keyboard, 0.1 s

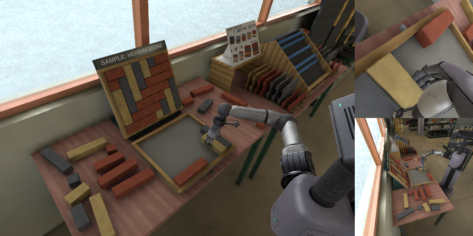R 256 863 794, 22 96 20, -70 29 -65, 55, tips 13 6 105, 18 73 105, 3 74 105, -11 73 102. Base. Camera 1720, 4 66 75, 100 -6 0

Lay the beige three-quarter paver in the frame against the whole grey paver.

> a2 r4 s2 z18 thumb 0 -2 0 index 0 4 0 middle 0 4 0 ring 0 2 0
